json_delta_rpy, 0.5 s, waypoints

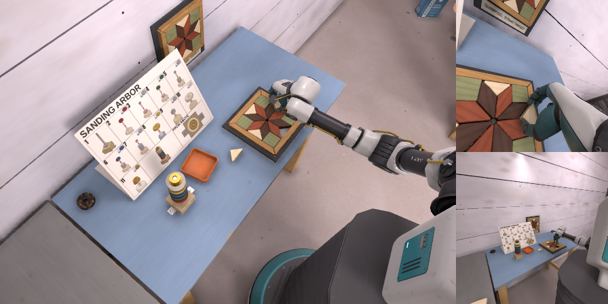R 479 -511 48, 0 -1 -100, 73 -68 1, 37, tips 15 20 124, 24 72 125, 6 73 125, -10 40 62, -22 39 57. Base. Camera 345 264 1051, 18 -44 -88, -90 -43 3

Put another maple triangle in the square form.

{"arm": {"position": {"x": -0.5, "y": -0.3, "z": -7.2}, "rotation": {"roll": 0.0, "pitch": 0.0, "yaw": 0.1}, "grip": 0.47, "thumb": {"thumb_x": 0.0, "thumb_y": -4.1, "thumb_z": 0.0}, "index": {"index_x": -0.1, "index_y": 5.2, "index_z": 0.0}, "middle": {"middle_x": 0.1, "middle_y": 4.8, "middle_z": 0.1}, "ring": {"ring_x": 0.0, "ring_y": 0.0, "ring_z": 2.0}, "little": {"little_x": 1.0, "little_y": -1.0, "little_z": 2.0}}}
